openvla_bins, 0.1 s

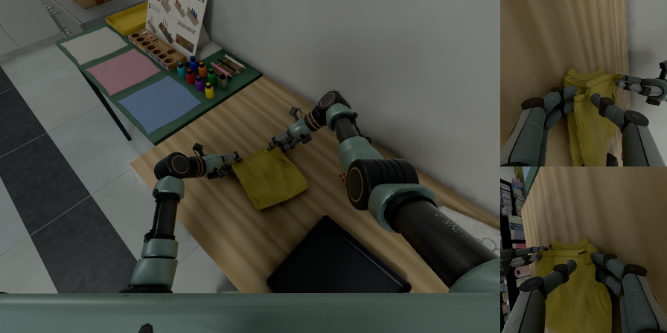R 85 -65 820, -67 45 58, 66 1 75, 20, tips 0 -19 146, 12 18 146, -12 18 147. L -50 -9 784, 62 -6 78, 62 -56 -54, 20, tips 0 19 146, 12 -18 147, -12 -17 147. Base. Head 0 57. Camera 1499, 0 -54 -84

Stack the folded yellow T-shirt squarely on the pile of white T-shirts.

131 128 128 128 128 128 44 128 128 128 128 128 128 128 128 128 126 129 126 128 128 128 43 128 128 128 128 128 128 128 128 128 128 128 128 128 128
